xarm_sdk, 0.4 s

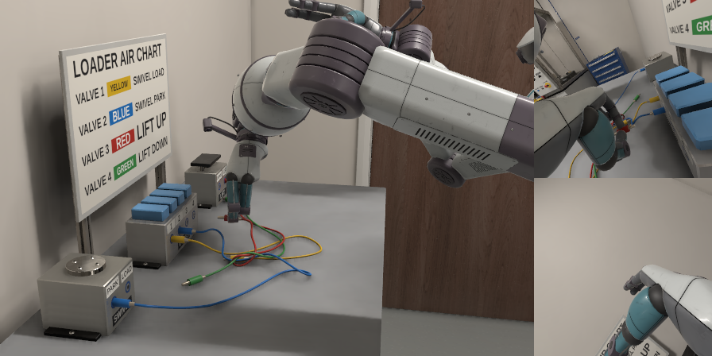R 653 -286 449, 71 70 13, 66 -71 23, 119, tips 21 -14 152, 30 130 154, 6 130 155. L 767 -7 54, 8 20 -98, 27 -95 -17, 0, tips 24 -46 132, 28 -70 135, 8 -56 79. Camera 485 1062 488, 19 -94 -30, -98 -20 0
right.set_servo_cartesian([653.0, -286.4, 449.4, 61.3, -74.5, 162.4])
right.set_gripper_position(850)
right.move_thumb(21.3, -13.6, 151.9)
right.move_index(30.0, 129.6, 153.6)
right.move_middle(5.7, 130.3, 154.5)
left.set_servo_cartesian([766.6, -6.7, 54.3, -169.9, -7.3, 14.3])
left.set_gripper_position(0)
left.move_thumb(24.3, -45.5, 132.3)
left.move_index(27.6, -70.1, 135.4)
left.move_middle(8.4, -55.7, 78.7)

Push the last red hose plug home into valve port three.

right.set_servo_cartesian([652.5, -286.3, 449.6, 61.3, -74.5, 162.4])
left.set_servo_cartesian([807.6, -8.7, 37.9, -166.3, -5.9, 5.6])
left.set_gripper_position(3)
left.move_thumb(28.6, -63.6, 122.5)
left.move_index(30.9, -51.3, 124.0)
left.move_middle(8.4, -55.7, 78.6)
